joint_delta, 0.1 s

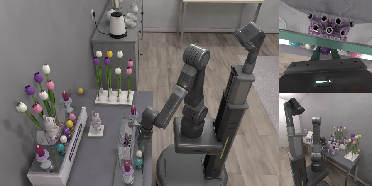R joints -47 18 114 -14 36 43, 388 215 61, 25 6 -97, 26 -97 0, 35. Torso joints 301. Base. Camera 329 1035 1123, 5 -77 -64, -100 -6 -1

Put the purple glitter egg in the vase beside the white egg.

R501504502498494502496 B500500500
